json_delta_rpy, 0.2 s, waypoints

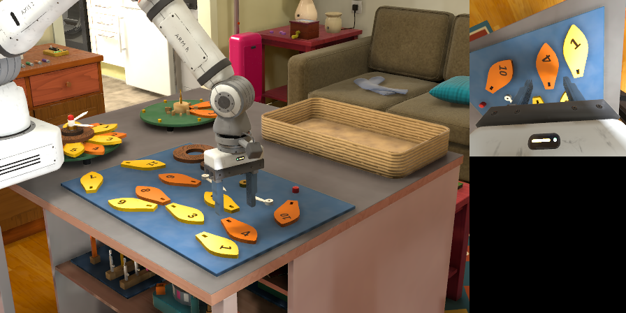R 262 -557 64, 0 0 -100, -96 27 0, 63. Base. Camera -588 -1378 625, 67 65 -36, 69 -73 -2

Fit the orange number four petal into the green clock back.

{"arm": {"position": {"x": -5.9, "y": -6.9, "z": -10.1}, "rotation": {"roll": -0.1, "pitch": 0.1, "yaw": -0.3}}}
